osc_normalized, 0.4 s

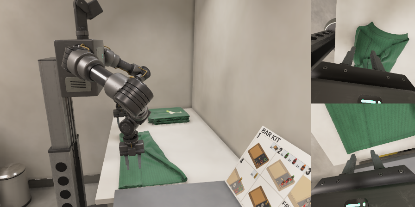R 293 -318 905, 6 0 -100, 100 2 6, 44. L 216 246 893, 6 0 -100, 100 8 6, 45. Base. Camera 315 -1234 1470, 9 96 -27, 100 -10 -2

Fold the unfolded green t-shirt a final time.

[-0.250, -0.012, -0.229, 0.011, -0.034, -0.003, 0.21, -0.073, 0.107, -0.191, 0.005, -0.018, -0.075, 0.25, 0.000, 0.000, 0.000]
